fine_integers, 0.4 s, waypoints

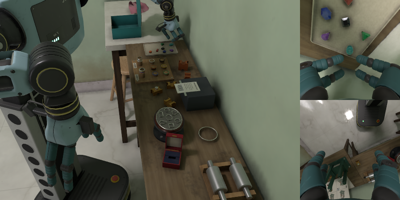R 353 -341 264, 0 0 -100, 0 100 0, 112, tips 19 -66 131, 19 66 131, -19 66 131, -19 -66 131. L 302 662 31, 14 19 -97, -80 61 0, 23, tips 19 19 109, 19 -20 109, -19 -20 109, -19 20 109. Base. Camera 620 -629 717, -26 72 -64, 95 32 -1
35271,-34118,26385,1,-31396,-6,11170,1859,-6585,13116,1857,6569,13121,-1857,6570,13121,-1857,-6569,13122,30208,66229,3127,-12968,26165,1607,2258,1857,1920,10883,1857,-1958,10914,-1857,-1965,10929,-1857,1975,10914,0,0,0

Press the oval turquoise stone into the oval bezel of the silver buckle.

35278,-34104,26378,3,-31405,-18,11170,1859,-6583,13116,1857,6567,13123,-1857,6567,13123,-1857,-6567,13123,30319,66291,3075,-12953,26194,1647,2248,1857,1925,10877,1857,-1920,10876,-1857,-1923,10905,-1857,2001,10891,-3,-22,-2
